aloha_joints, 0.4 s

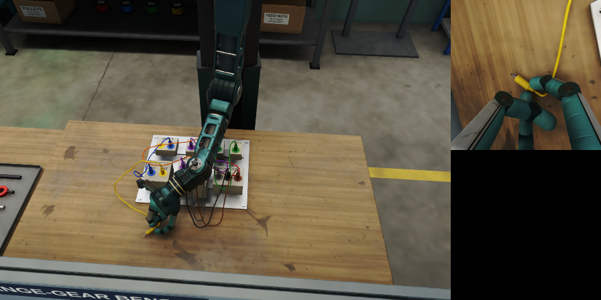R joints 22 4 70 -82 -33 -88, 459 -267 858, 29 -44 -85, -47 71 -53, 24, tips 0 30 106, 13 8 152, -14 8 151. Torso joints 825. Base. Camera 988 -69 1866, -63 3 -77, 5 100 0
[0.390, 0.077, 1.213, -1.423, -0.573, -1.538, 0.16, 0.000, 0.030, 0.106, 0.013, 0.008, 0.152, -0.014, 0.008, 0.151, 0.825, 0.000, 0.000, 0.000]

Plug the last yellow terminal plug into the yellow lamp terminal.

[0.391, 0.077, 1.209, -1.421, -0.572, -1.540, 0.24, 0.000, 0.029, 0.106, 0.020, 0.012, 0.156, -0.021, 0.012, 0.155, 0.824, 0.000, 0.000, 0.000]
